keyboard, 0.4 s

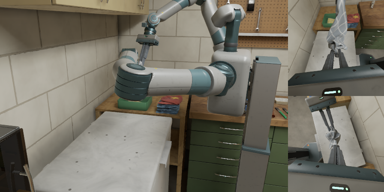R -14 234 1345, -26 90 -35, -80 0 60, 2. L -59 343 1213, 2 74 67, 100 0 -3, 18. Base. Camera 665, 0 30 95, 100 -1 0

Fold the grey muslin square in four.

R> a2 r4 s1 i7 q1 l5 x2 L> f7 s9 i7 z11
